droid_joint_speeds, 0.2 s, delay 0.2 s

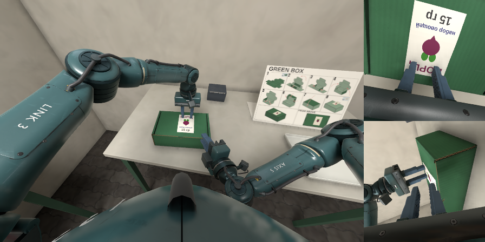R joints 73 39 -125 139 -32 -92 22, 393 -87 123, 94 26 -21, -22 2 -98, 18. L joints 100 -6 -122 51 119 -71 44, 557 -26 97, 1 0 -100, 9 100 0, 30. Torso joints 374. Base. Head 0 45. Camera 109 0 504, 71 0 -71, 0 -100 0

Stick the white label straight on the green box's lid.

[-0.08, 0.30, 0.04, 0.04, -0.16, 0.22, -0.02, 0.80, -0.01, 0.00, 0.00, -0.01, 0.00, 0.00, -0.01, 0.72, 0.001, 0.000, 0.000, 0.00, 0.00, 0.00]
